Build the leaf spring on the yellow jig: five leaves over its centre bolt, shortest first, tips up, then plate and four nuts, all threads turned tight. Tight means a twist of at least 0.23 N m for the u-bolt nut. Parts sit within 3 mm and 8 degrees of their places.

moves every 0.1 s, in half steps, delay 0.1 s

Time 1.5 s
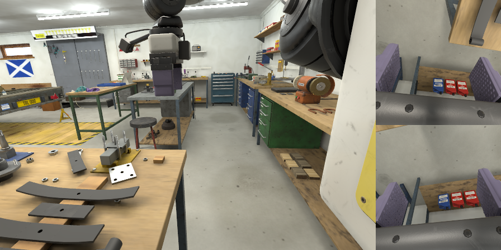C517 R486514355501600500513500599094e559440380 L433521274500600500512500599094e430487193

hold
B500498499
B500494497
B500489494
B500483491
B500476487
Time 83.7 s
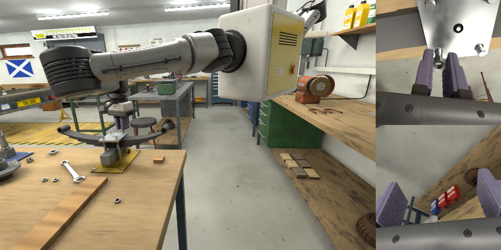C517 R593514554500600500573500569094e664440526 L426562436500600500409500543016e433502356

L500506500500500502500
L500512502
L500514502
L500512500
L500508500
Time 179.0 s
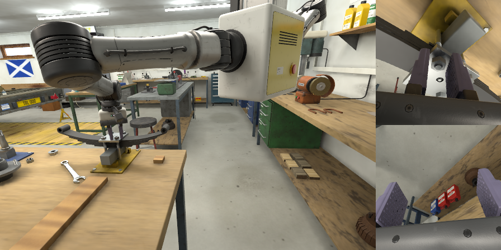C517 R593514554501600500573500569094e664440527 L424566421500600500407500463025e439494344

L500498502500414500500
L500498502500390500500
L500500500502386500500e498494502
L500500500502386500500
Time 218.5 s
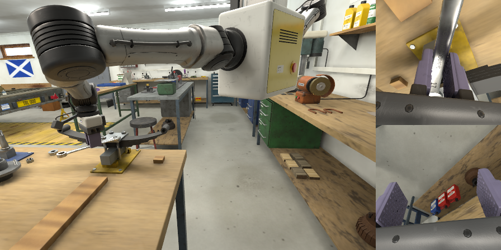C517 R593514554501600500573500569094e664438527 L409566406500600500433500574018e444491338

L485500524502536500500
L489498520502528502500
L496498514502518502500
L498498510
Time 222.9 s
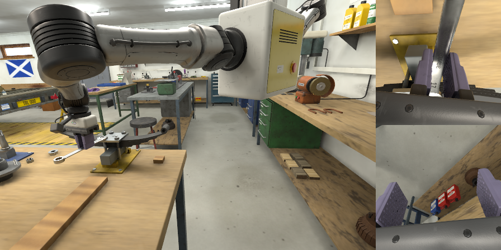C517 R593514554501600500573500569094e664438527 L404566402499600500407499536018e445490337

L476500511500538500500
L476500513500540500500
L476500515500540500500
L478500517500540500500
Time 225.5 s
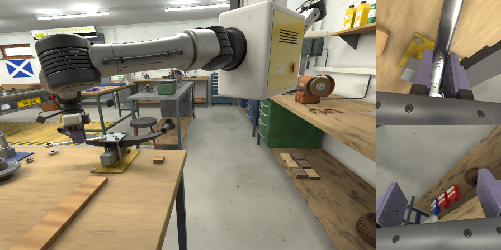C517 R593514554501600500573500569094e664438527 L390566416500600500474500597018e435498351

L498500510500512500500
hold
L498498504500506500500
hold
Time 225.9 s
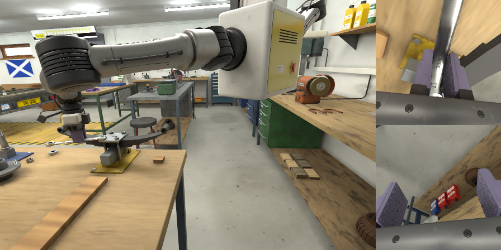C517 R593514554501600500573500569094e664438527 L390566417500600500479500598018e435498352

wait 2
L496498496500496500500
L494496488500490500500
L492486484500488500500
L492476486500490500500
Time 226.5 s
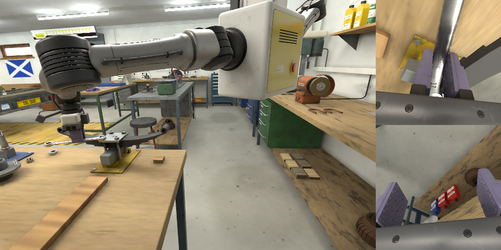C517 R593514554501600500573500569094e664438527 L389566416500600500476500597018e435498352

L494470492500500500500
L494474494500510500500
L492490490500524502500
L488510486500538502500
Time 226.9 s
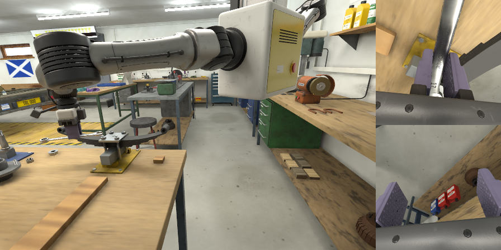C517 R593514554500600500573500569094e664438527 L388561414500600500478500598018e436497350

L486530482500552500500
L485544480500564500500
L481554477500570502500
L481560475500572502500
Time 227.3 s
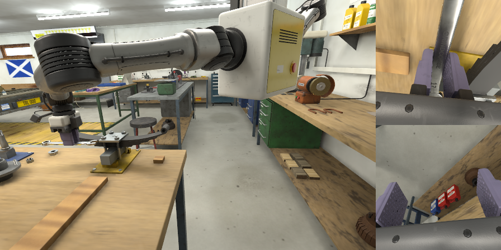C517 R593514554501600500573500569094e664438527 L385567410500600501517499599018e436497350

L483564476500570500500
L485566480500564500500
L486568484500552502500
L490570488500540502500
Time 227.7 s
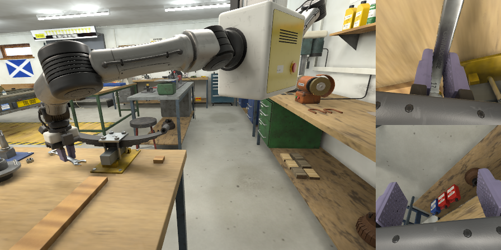C517 R593514554501600500573500569094e664438527 L382581406500600501560499580018e435501352

L494566492500524500500
L498554498500510500500
L498534500e494510516
L500520500500500502510
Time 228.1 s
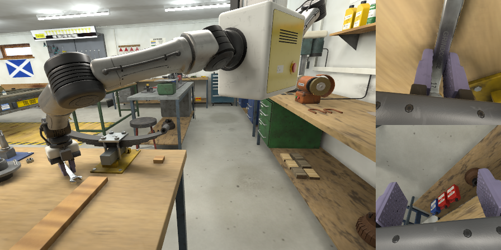C517 R593514554501600500573500569094e664438527 L381594404500600501571499570018e434507356

hold
L500502500500500500500
hold
hold
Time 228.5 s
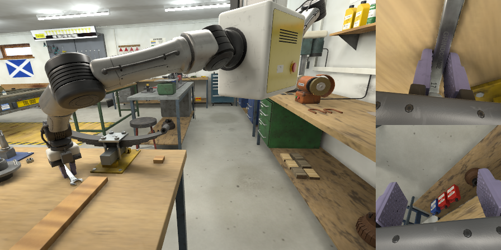C517 R593514554501600500573500569094e664438527 L381595404499600501571500570024e433507357

L500500500
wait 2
L500486500500500500532
L500468500
L498440498
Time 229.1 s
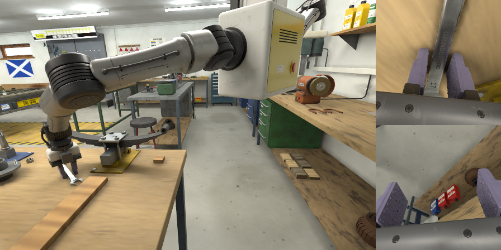C517 R593514554501600500573500569094e664438527 L381594404499600501571500570028e433507357

L500418500
L500400498
L500394500
L500394500
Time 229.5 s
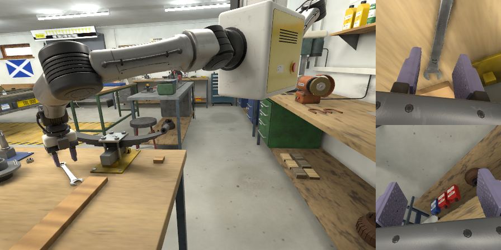C517 R593514554500600500573500569094e664438527 L381579404499600501571500570049e435501351

L500396500
L500396500
L500398500
L500414500
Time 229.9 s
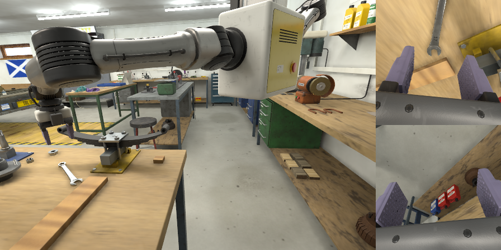C517 R593514554500600500573500569094e664438527 L381557404499600501571500570060e438495347

L500436500
L500468500
hold
hold
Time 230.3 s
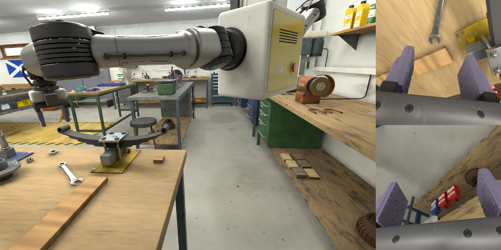C517 R592514554500600500573500569094e664438527 L381543404499600501571500570060e439492345

hold
hold
hold
hold
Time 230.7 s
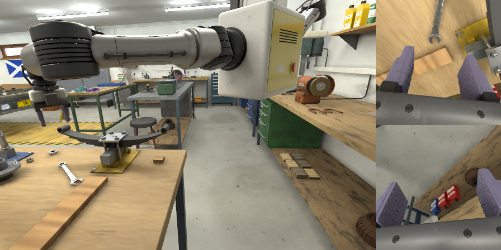C517 R593514554500600500573500569094e664438527 L381543404499600501571500570060e438492345

hold
hold
hold
hold
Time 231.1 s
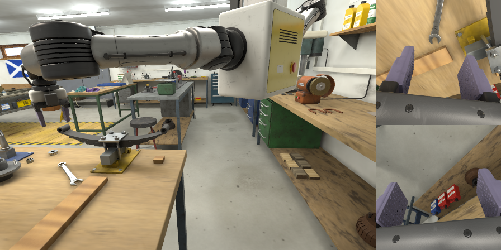C517 R593514554501600500573500569094e664438527 L381544404499600501571500570060e438492345

done
